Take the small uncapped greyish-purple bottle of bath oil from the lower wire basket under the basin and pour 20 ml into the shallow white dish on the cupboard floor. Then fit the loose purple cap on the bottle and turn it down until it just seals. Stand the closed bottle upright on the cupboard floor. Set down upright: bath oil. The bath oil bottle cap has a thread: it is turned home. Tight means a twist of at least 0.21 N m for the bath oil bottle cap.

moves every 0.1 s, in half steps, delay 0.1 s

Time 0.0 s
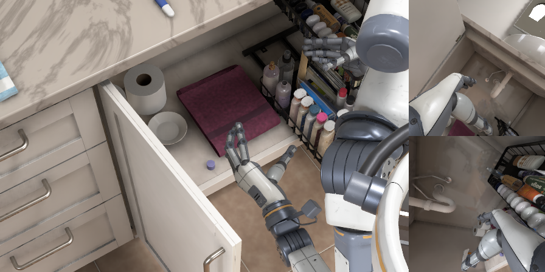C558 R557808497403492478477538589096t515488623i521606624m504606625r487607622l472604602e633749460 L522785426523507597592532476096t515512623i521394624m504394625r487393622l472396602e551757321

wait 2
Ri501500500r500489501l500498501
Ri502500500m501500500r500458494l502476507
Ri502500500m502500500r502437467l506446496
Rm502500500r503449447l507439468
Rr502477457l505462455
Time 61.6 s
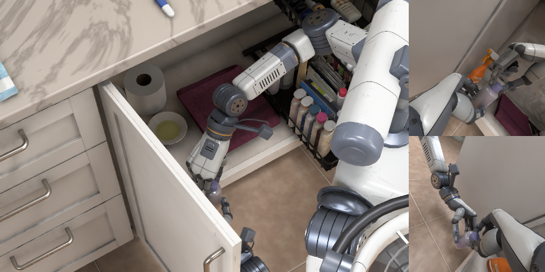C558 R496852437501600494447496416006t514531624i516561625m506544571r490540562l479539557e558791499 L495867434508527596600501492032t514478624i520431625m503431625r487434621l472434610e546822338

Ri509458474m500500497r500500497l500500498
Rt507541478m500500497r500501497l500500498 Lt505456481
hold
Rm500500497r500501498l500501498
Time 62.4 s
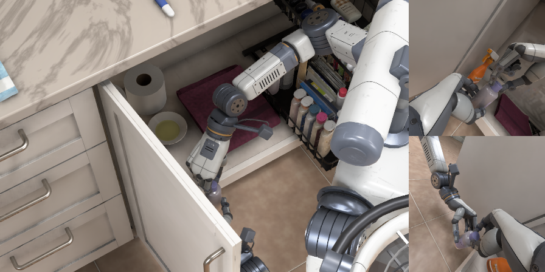C558 R496852437501600494447496416006t514532624i516561625m506544564r490542557l478541551e558791499 L495867434508527596600501492032t515478624i520431625m503431625r487434621l472434610e546822338

R500500500500510500500t508541478m500501499r499501499l500501500
R500500500500520500500
R500500500500524498500
R500500500500524498500
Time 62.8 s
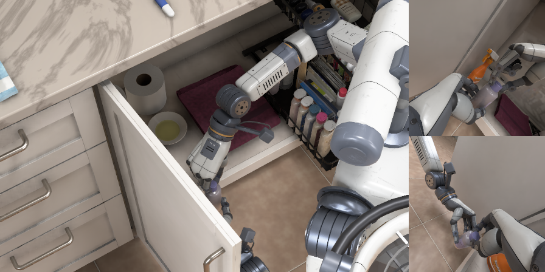C558 R495852437501600494439496421006t514532624i516561625m506545563r490543556l478542551e560791500 L495867434508527596600501492032t515478624i520431625m503431625r487434621l472434610e546822338

R500498500500524498500
R500498500500522498500
R500500500500522500500
R500500500502524500500
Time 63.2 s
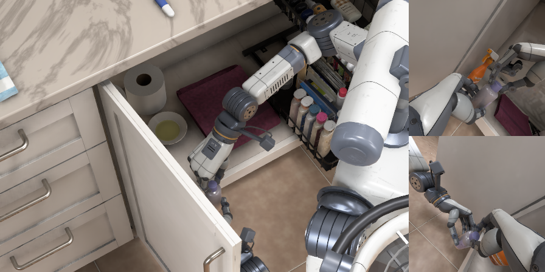C558 R495852437501600494426497433006t514532624i516561625m506545562r490543556l478542551e562792500 L495867434508527596600501492032t515478624i520431625m503431625r487434621l472434610e546822338

R500500500502524498500
R500500500500522498500
R500498500500514500500
hold
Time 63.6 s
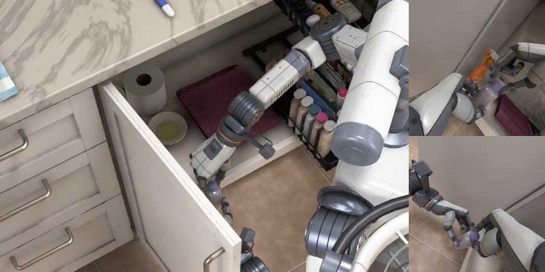C558 R496852437501600494416498445006t513532623i516561625m506545562r490543556l478542551e564795499 L495867434508527596600501492032t515478624i520431625m503431625r487434621l472434610e546822338

hold
hold
R500500500500510498500
R500500500500518498500
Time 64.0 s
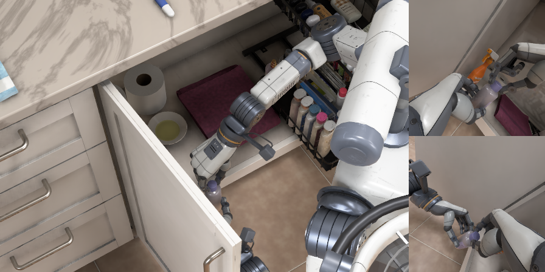C558 R495852437501600494415498447006t513532623i516561625m506545562r490543556l478542551e564796499 L495867434508527596600501492032t515478624i520431625m503431625r487434621l472434610e546822338

R500500500500514500500t511541478
hold
hold
R500500500500506498500 Lt503456481m502513496
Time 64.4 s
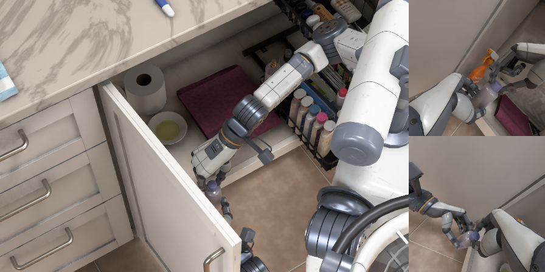C558 R495852437501600494411498454006t513532624i516561625m506545562r490543556l478542551e565797498 L495867434508527596600501492032t515478624i520431625m503431625r487434621l472434610e546822338

R500500500500514498500
R500498500500518498500
R500498500502520500500
R500500500502520500500
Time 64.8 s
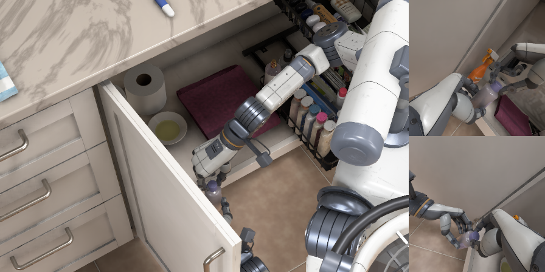C558 R495852437501600494407499463006t514532624i516561625m506545562r490543556l478542551e566799497 L495867434508527596600501492032t515478624i521431625m505431625r487434621l472434610e546822338

R500500500500518498500
hold
R500500500500504500500
hold
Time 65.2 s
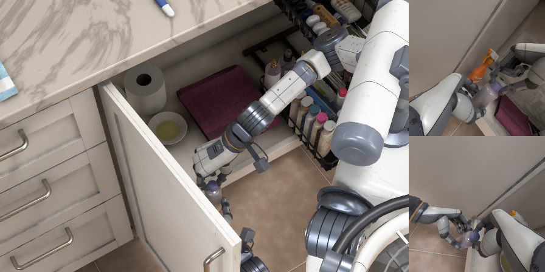C558 R496852437501600494404500473006t512532623i516561625m506545562r490543556l478542551e566801495 L495867434508527596600500492032t515478624i521431625m505431625r487434621l472434610e546822338

Rt513541478i509458474
L500500500500500500500
hold
hold
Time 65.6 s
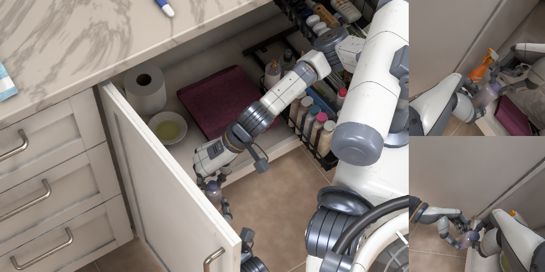C558 R496852437501600494404499473006t512532623i516561625m506545562r490543556l478542551e566801495 L495867434508527596600500491032t515478624i521431625m505431625r487434622l472434610e545822338

hold
hold
R500500500500510500500
R500500500500518500500
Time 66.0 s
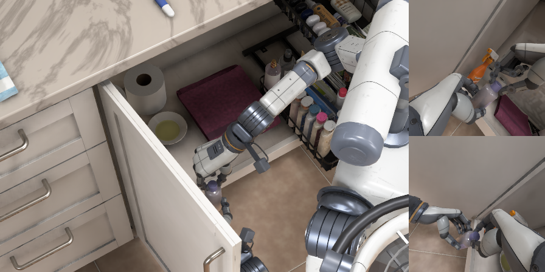C558 R496852437501600494404499473006t512532623i516561625m506545562r490543556l478542551e566801495 L495867434509527596600500491032t515478624i521431625m505431625r487434622l472434610e545822338

R500500500500514498500
Rt514542477
R500500502500502500500
hold
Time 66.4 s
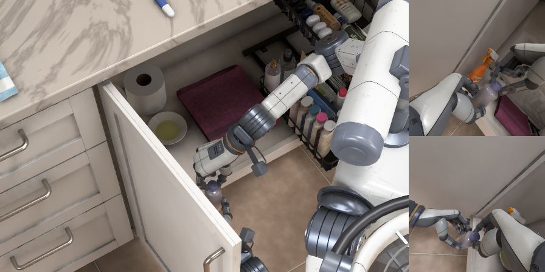C558 R496852437501600494402500481006t511532623i516561625m506545562r490543556l478542551e567803494 L495867434509527596600500491032t515478624i521431625m505431626r487434622l472434610e545822338

R500500500500504500500
R500500500500510500500t516542477i510459475
R500500500500514498500
R500500500502512498500
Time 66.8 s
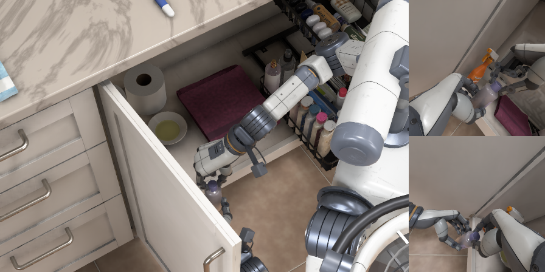C558 R496852437501600493401500485006t511532623i516561625m506545562r490543556l478542551e567804493 L495867434509528596600500491032t515478624i521431625m505431626r487433622l472434610e545822338

hold
hold
Rt514533486i507468484
Rt505512497i502488496
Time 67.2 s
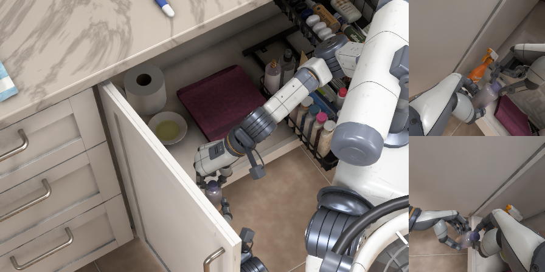C558 R496852437501600494401500488006t511532623i516561625m506545562r490543556l478542551e567804492 L495867434509527596600500491032t515478624i521430625m505430626r487433622l472434610e545822338

Rt500499500i500501500
Rt501498499i500504500
Rt502496500i499506500
Rt504492500i499510500m500499505r500500503l501498503
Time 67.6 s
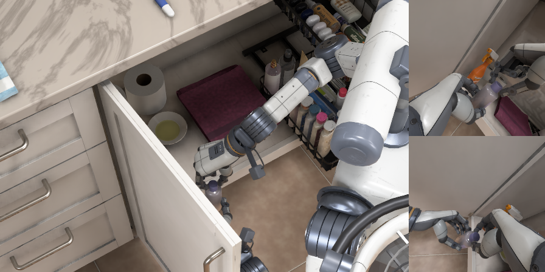C558 R496852437501600494401501488011t510529623i516563625m506545562r490543556l478542551e567804492 L495867434508528596600500491032t514478624i521431625m505430626r487433622l472434610e545822338

Rt504493501m500499506r500499504l500499503
Rt503497501i500503500m500500506r500498507l500499504
Rm500500506r500499504 Lt505456481i499526491m500514495r501506498
Rm500500505r500500504l501498504
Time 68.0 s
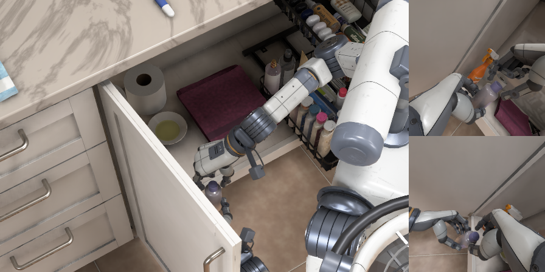C558 R496852437501600494401501489021t514522624i515571625m506544569r490541561l478541555e567805492 L495867434508528596600500492032t514478624i521431625m505430626r487433622l472434610e546822338

Rm500500502r500500502
Rm500500502r500500502l501499503
Rr500500502
hold
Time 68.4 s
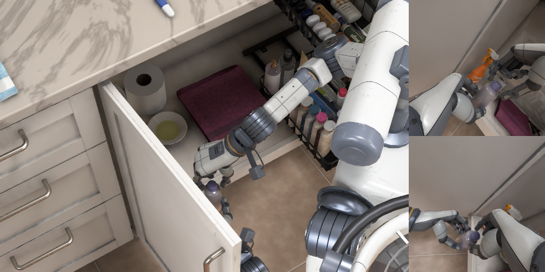C558 R496852437501600494401501489019t514523625i515571625m507544573r490541564l479539559e567805492 L495867434508528596600500492032t515478624i519430625m504431625r488434621l472434610e546822338

Rm500500501r500499501
hold
hold
R496500500t501506500i500495500
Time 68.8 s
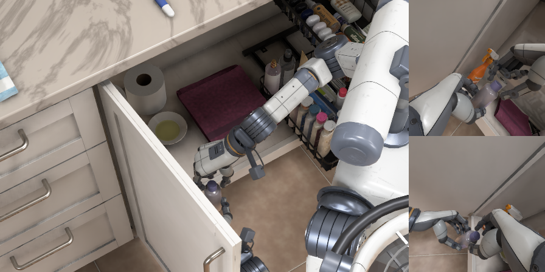C558 R496852437501600494401501489019t514523625i515571625m507544574r490540566l479539559e567805492 L495867434508527596600500492032t515478624i519430625m504431625r488434621l472434610e546822338

R494500501
Rt501506500i500495500
Rt500505500i500495500
Rt500500499i500495500
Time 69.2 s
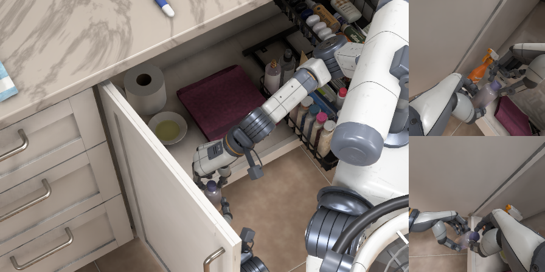C558 R495852437501600494401501489011t515529625i516565626m507544574r490540566l479539559e566805492 L495867434508527596600500492032t516478624i519430625m504431625r488434621l472434610e546822338

Rt500499500i500495500
Rt500507498i500494498
Rt501515496i501489496m500500497r500500497l500501498
R500500500t502521494i503485494l501500497
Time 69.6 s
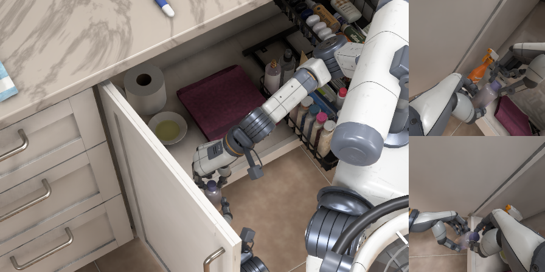C558 R495852437501600494401501489009t515529624i515562625m507544574r490540566l479539559e566804492 L495867434508527596600500491032t516478624i519430625m504431625r488435621l472434610e546822338

Rt502519494m500500497r500500497l501501497
Rt501515496i502487496m500500497r500500497l501501498
Rt501509498i501492498m500500497l501500498
Rt500507498i500494498m500500497r500500497l500500498
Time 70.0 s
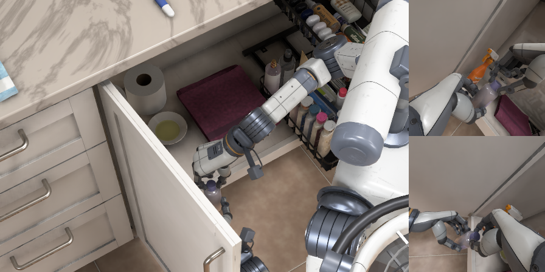C558 R495852437501600494401501489007t515531624i516562625m507544570r490540562l479540556e566805492 L495867434508527596600500492032t516478624i519430625m504431625r488435621l472434610e546822338

R500500500500508500500m500500497l500500498 Lt502456481m500513495r500504499
R500500500500514500500m500500497r500501497l500500498
R500498500500512500500t501508498m500500497l500501498
hold
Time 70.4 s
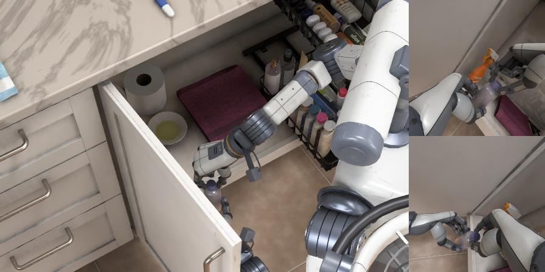C558 R495852437501600494400501495008t514530624i515563625m507544566r490540559l479540553e566805491 L495867434508527596600500492032t516478624i519430625m504431625r487435621l472434610e546822338

hold
Rt502508498i501492498m500501499r500501499l500501499
Rt502509498m500501499
Rt502510498i501491498m500501498r500501499
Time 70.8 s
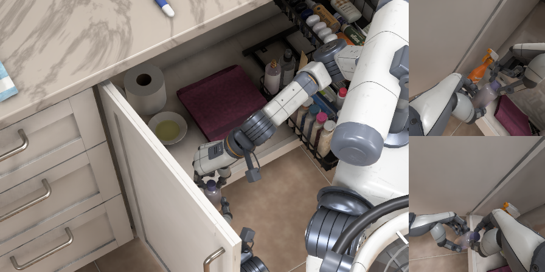C558 R495852437501600494400501496009t514530624i515563625m507545564r490541557l478541552e566806491 L495867434508527596600500491032t516478624i519430625m504431625r487435621l472434610e546822338

R500500500500504500500r500501499
Rt502510497i501490497 Lt501457481
R500500500500504500500r499501499
Rt503511497i502489497
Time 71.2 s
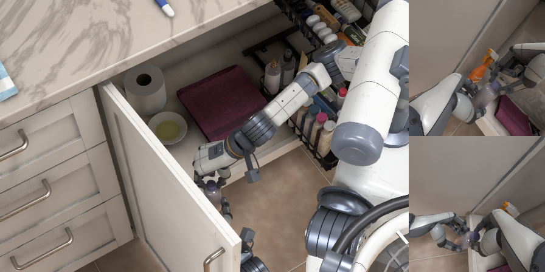C558 R495852437501600494400501498009t514531624i515563625m507545563r490542556l478542551e566806490 L495867434508528596600500491032t516478624i519430625m503431625r487435621l472434610e546822338

R498500500500502500500t503512497
Ri502489497
R500498502t502513496
Ri501489496
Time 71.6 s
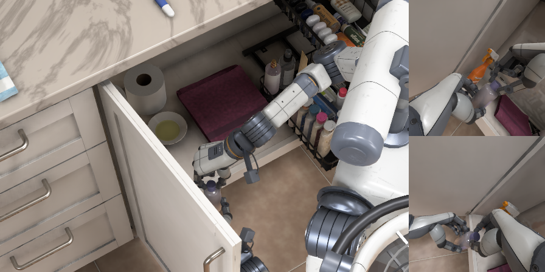C558 R495852437501600494400501499009t515530624i516562625m507545563r489543556l478542551e566807490 L495867434508528596600500491032t515478624i519430625m503431625r487435621l472434610e545822338

Rt502514496i501488496 Lt500466488i501520494m501510496r501503499
R500500500t503514496 Lt500488498i501507499m500504499r500501500
Lt500501500i500499500m500499500r500499500l500499500
Rt503515496i502487496 Lt500503500i499497500m500497500r500497500l500496500
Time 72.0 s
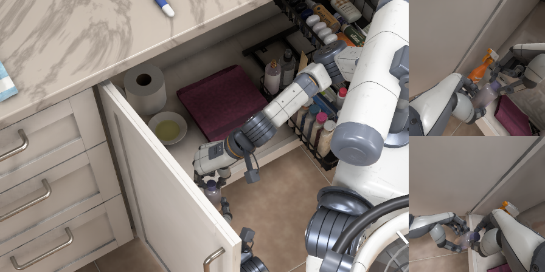C558 R495852437501600494400501499008t514531624i515562625m507545563r489543556l478542551e566806490 L495867434508528596600500491034t516479625i520429626m503430625r487434621l472434610e545822338

Lt500504500i499495500m500495500r500495500l500494500
Lt499514499i500485499m500485500r500486500l500485500
Rt501509498i501492498 Lt499511499i501487499m500490500r500486500l501487499
Rt501508498i501493498 Lt500506500i501495500l501490499
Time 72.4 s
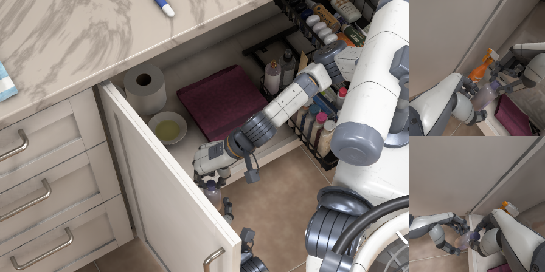C558 R495852437501600494400501499008t516531624i515563625m507545563r489543556l478542551e566806490 L495867434508528596600500491054t515488624i519419626m503420626r487424622l472422610e546822338

Lt500499500i501502500l500495499
Rt501508498
Lm501500500
hold
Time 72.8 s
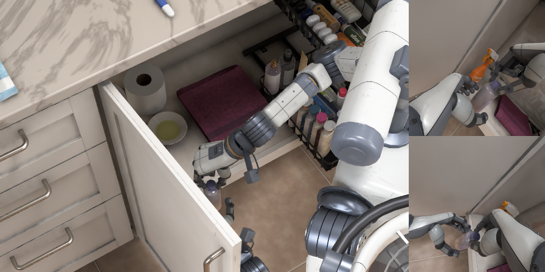C558 R495852437501600494400501499008t516531624i515563625m507545563r489543556l478542551e566806490 L495867434508528596600500492057t515489624i520418625m503418625r487417621l473415609e546822338

hold
R501500506
R501498512
R500498522
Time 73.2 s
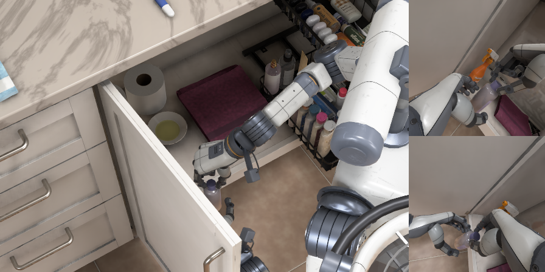C558 R495852438501600494400501499008t516531624i515563625m507545563r489543556l478542551e566806490 L495867434508527596600500492057t515489624i521418625m504417625r487417621l472415609e546822338

R501498532
R500500546
R497502554
R491508561502500502500
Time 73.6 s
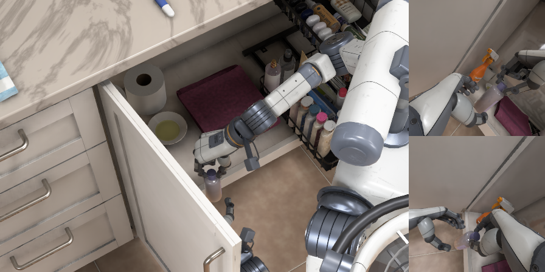C558 R495852446501600494400501499008t516531624i515563625m507545563r489543556l478542551e569804494 L495867434508527596600500492057t515489624i521418625m504417625r487417621l472415609e546822338

R486514566
R484516568502500502500t499508498i501492498
R482518570504500504500
R482518568504500504500t500510497i502490497e507480515
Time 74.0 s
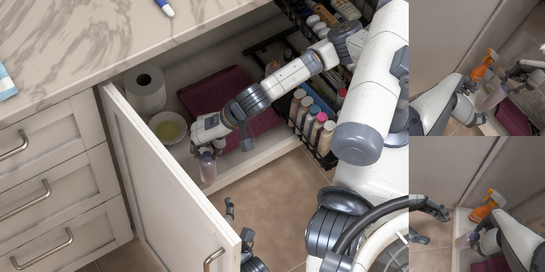C558 R492855460500600496400499499009t515531624i515563625m507545563r489543556l478542551e573799499 L495867434508527596600500492057t515489624i521418625m504417625r487417621l472415609e546822338

R481520562504502504500t501509497i502491497e503482514
R486526549t501508498e501492506
R491534535t501509498
R496540520t501508498i500492498
